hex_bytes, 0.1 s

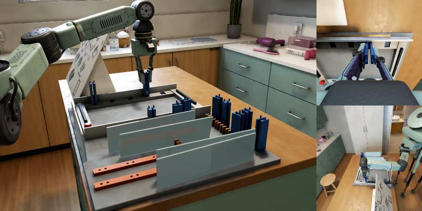R -56 307 1059, 1 100 0, 93 -1 36, 18. Base. Camera 405, -1 37 93, 100 3 0

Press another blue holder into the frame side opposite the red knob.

7FF802831800800800FF9800800800
